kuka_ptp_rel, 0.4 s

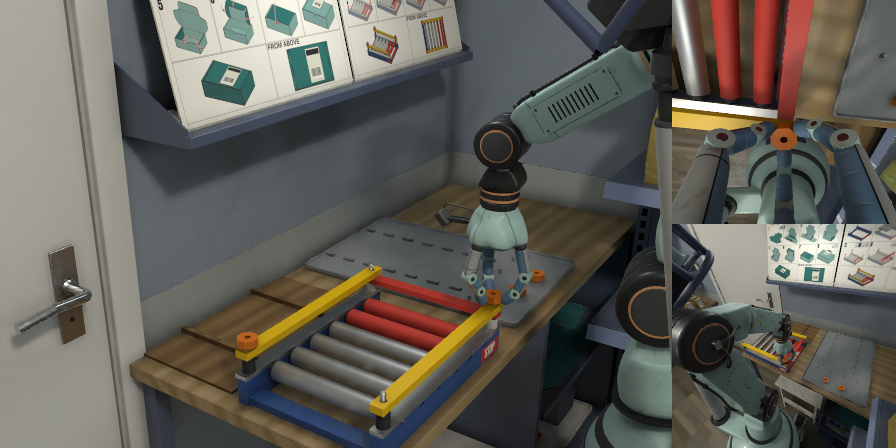R joints 2 -25 140 1 54 121, 210 -5 961, 0 0 -100, -55 -84 0, 25, tips 0 -21 146, 18 10 146, -18 10 146. Torso joints 166. Base. Camera -49 1118 1527, 40 -84 -37, -90 -43 -1

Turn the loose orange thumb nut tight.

PTP_REL {A1 0.02, A2 -0.09, A3 0.10, A4 0.28, A5 -0.25, A6 39.30}
GRIP(10.8)
SET_thumb({thumb_x 0.0, thumb_y -6.6, thumb_z 2.3})
SET_index({index_x 9.4, index_y 5.1, index_z 4.0})
SET_middle({middle_x -7.2, middle_y 5.5, middle_z 4.1})
